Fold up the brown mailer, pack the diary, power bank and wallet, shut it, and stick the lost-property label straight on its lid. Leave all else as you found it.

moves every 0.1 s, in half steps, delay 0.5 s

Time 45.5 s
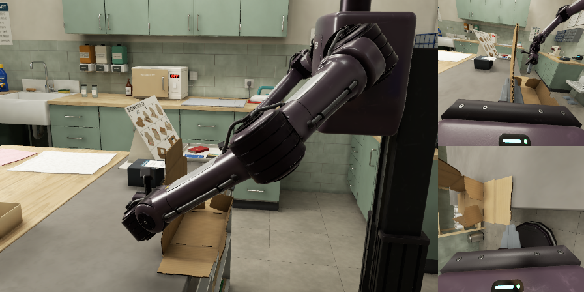C515 R512626568467570436505569572000e583517620 L468593488514507599599498486002e519536388

R499444486
R501428487
R498432485501502501510
R485452487502510510500
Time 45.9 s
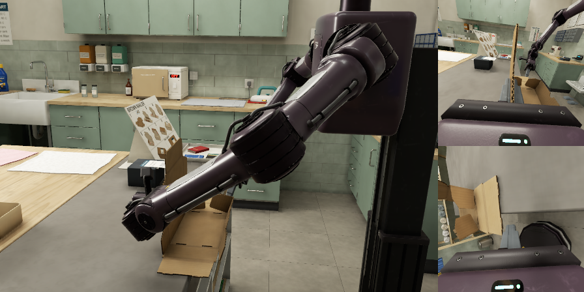C515 R508634559467568435509571570000e576524618 L468593488514507599599498486002e519536389

R471470490503518518520
R470476492501522523500
R468476493502524525531
R468480491503522524500
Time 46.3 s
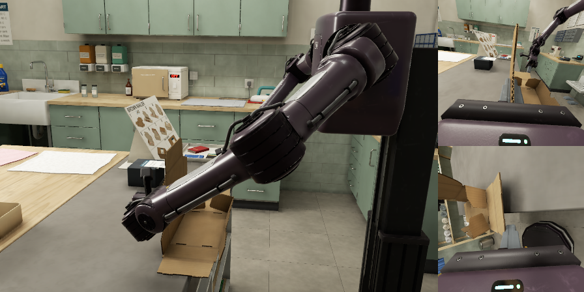C515 R508621556466569436509570570000e581517620 L468593488514506599599498486002e519536389

R468484488503522521515
R465486485503522521500
R462486482504522522525
R453488477503526527500
